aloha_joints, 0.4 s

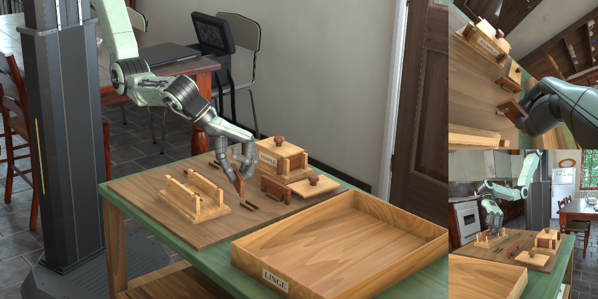R joints 24 30 75 34 -78 -79, 737 -164 109, 28 -17 -95, 64 77 5, 4, tips 19 42 149, 32 65 150, 7 66 150, -13 51 68. Torso joints 668. Base. Camera 1750 -1532 913, -56 73 -39, 79 61 0
[0.413, 0.532, 1.311, 0.588, -1.358, -1.377, 0.03, 0.019, 0.042, 0.149, 0.032, 0.065, 0.150, 0.007, 0.066, 0.150, -0.013, 0.051, 0.068, 0.668, 0.000, 0.000, 0.000]

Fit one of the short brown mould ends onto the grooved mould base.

[0.380, 0.431, 1.532, 0.319, -1.271, -0.926, 0.00, 0.022, 0.068, 0.139, 0.028, 0.052, 0.145, 0.007, 0.053, 0.144, -0.014, 0.051, 0.067, 0.668, 0.000, 0.000, 0.000]
